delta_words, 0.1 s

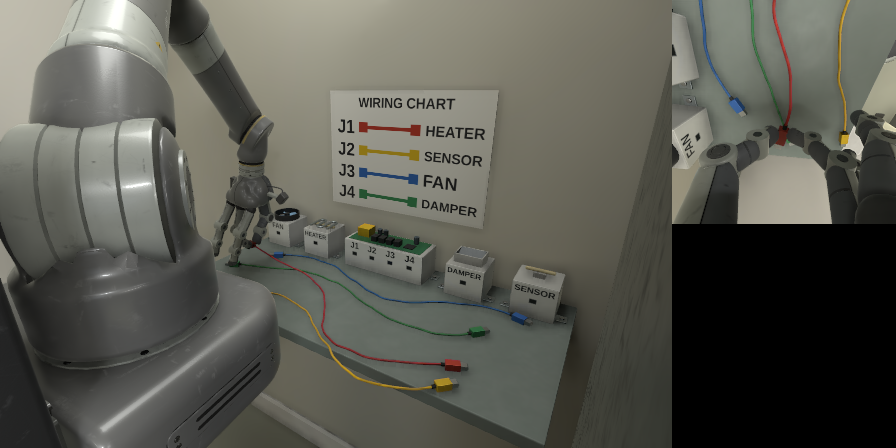R -223 381 917, -11 99 8, -52 1 -85, 9, tips 0 -19 175, 30 95 176, 0 14 176, -30 95 176. Base. Camera 467, -1 35 94, 100 2 0

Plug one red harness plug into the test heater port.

R right 25 away 7 cw 15 tipright 1 close 8t500526487i500499501m500465481r500499501 B500500500
